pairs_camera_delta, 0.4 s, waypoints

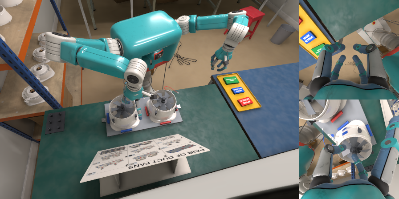R -80 7 690, -15 48 86, -91 28 -31, 23, tips 0 -18 123, 96 0 109, 0 18 123, -97 0 108. L 381 -188 844, -7 54 84, -86 39 -33, 31, tips 0 22 123, 22 0 123, 0 -22 123, -22 0 123. Base. Camera 764, 6 -54 -84

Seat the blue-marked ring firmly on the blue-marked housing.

R: position x=-51 y=+6 z=+9 rotation rx=-4.3 ry=+8.5 rz=+4.9 grip=-1 thumb thumb_x=+0 thumb_y=+1 thumb_z=+0 index index_x=+0 index_y=+0 index_z=+1 middle middle_x=+0 middle_y=+0 middle_z=+0 ring ring_x=+1 ring_y=+0 ring_z=+0 | L: position x=+0 y=+0 z=-1 rotation rx=-0.2 ry=-0.3 rz=-0.3 grip=+1 thumb thumb_x=+0 thumb_y=+0 thumb_z=-1 index index_x=+1 index_y=+0 index_z=+0 middle middle_x=+0 middle_y=+0 middle_z=-1 ring ring_x=+0 ring_y=+0 ring_z=+0 | base forward=+0 left=+0 turn_left=+0.0
